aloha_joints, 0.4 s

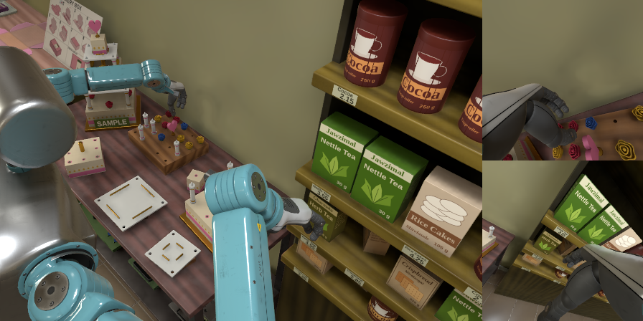R joints 126 76 -75 128 84 -97 59, 449 -330 397, 0 0 -100, 98 -18 0, 96, tips 15 -12 123, 21 106 124, 4 106 125. L joints 79 54 -69 73 46 -64 56, 661 459 128, 0 0 -100, -85 -53 0, 34, tips 15 -22 124, 24 -71 125, 7 -71 125. Torso joints 187. Base. Camera 112 -629 1007, 45 58 -68, 81 -59 3
[1.379, 0.943, -1.196, 1.270, 0.805, -1.109, 0.982, 0.35, 0.015, -0.022, 0.124, 0.024, -0.071, 0.125, 0.007, -0.071, 0.125, 2.206, 1.334, -1.314, 2.242, 1.470, -1.701, 1.036, 1.00, 0.015, -0.012, 0.123, 0.021, 0.106, 0.124, 0.004, 0.106, 0.125, 0.187, 0.000, 0.000, 0.000]

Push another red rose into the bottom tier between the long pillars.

[1.327, 0.890, -1.193, 1.111, 0.775, -1.019, 0.991, 0.35, 0.015, -0.022, 0.124, 0.024, -0.071, 0.125, 0.007, -0.071, 0.125, 2.206, 1.334, -1.314, 2.242, 1.469, -1.700, 1.036, 1.00, 0.015, -0.012, 0.123, 0.021, 0.106, 0.124, 0.004, 0.106, 0.125, 0.187, 0.000, 0.000, 0.000]
